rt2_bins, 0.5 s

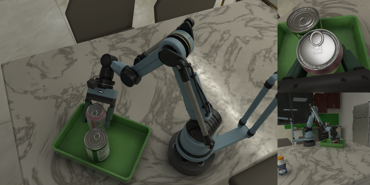R 213 265 75, -59 49 -65, 64 77 0, 69. Camera -249 351 829, 54 -29 -79, -42 -91 4

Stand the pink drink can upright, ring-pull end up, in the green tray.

0 128 128 122 128 129 127 94
